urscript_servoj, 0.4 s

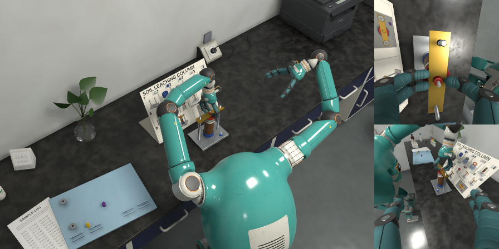R joints 46 85 25 83 137 -108 38, 416 -379 1145, 9 83 -55, 100 -8 4, 126, tips 0 -75 146, 12 74 147, -12 74 147. L joints 138 29 -95 69 -51 87 -102, 487 -71 995, -17 -5 -98, -96 -23 18, 26, tips 0 23 130, 12 -20 131, -12 -20 131. Torso joints 397. Base. Camera -676 599 2467, 59 -28 -76, -40 -92 2
servoj([0.8093, 1.4798, 0.4408, 1.4541, 2.3869, -1.8822, 0.6701]) # right
rq_move(0) # right
set_thumb([0.000, -0.075, 0.146]) # right
set_index([0.012, 0.074, 0.147]) # right
set_middle([-0.012, 0.074, 0.147]) # right
servoj([2.4153, 0.5122, -1.6531, 1.1979, -0.8830, 1.5121, -1.7882]) # left
rq_move(203) # left
set_thumb([0.000, 0.023, 0.130]) # left
set_index([0.012, -0.020, 0.131]) # left
set_middle([-0.012, -0.020, 0.131]) # left
set_torso([0.397])
set_base([0.000, 0.000, 0.0000])

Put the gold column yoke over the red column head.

servoj([2.4143, 0.5129, -1.6528, 1.1989, -0.8827, 1.5109, -1.7884]) # left
rq_move(195) # left
set_thumb([0.000, 0.026, 0.130]) # left
set_index([0.012, -0.023, 0.132]) # left
set_middle([-0.012, -0.023, 0.131]) # left
set_base([0.000, 0.000, 0.0002])
